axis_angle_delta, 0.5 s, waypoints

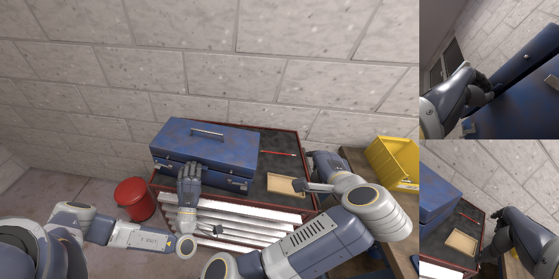R 453 -222 229, 36 -1 -93, 93 -6 36, 71, tips 15 -12 123, 15 104 124, 6 44 74, -10 40 66, -21 39 59. L 466 122 138, 97 10 -21, -22 2 -98, 3, tips 15 -43 123, 20 -60 125, 4 -62 124, -12 -66 121, -28 -61 109. Camera 113 16 664, 69 12 -71, 17 -98 0

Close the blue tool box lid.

right position: 0.0 0.0 0.0; rotation: 1.00 0.03 0.03 0.1; gripper: 7.0; thumb: 0.1 0.0 0.0; index: 0.0 0.1 0.0; middle: 0.0 0.0 0.0; ring: 0.0 0.0 0.0; little: 0.0 0.0 0.0
left position: 0.2 0.0 -0.8; rotation: 0.84 0.43 0.32 0.6; gripper: 0.0; thumb: 0.2 -1.4 -0.6; index: 0.1 0.5 -0.1; middle: 0.0 0.0 0.0; ring: 0.0 -0.1 0.0; little: 0.0 0.0 0.0
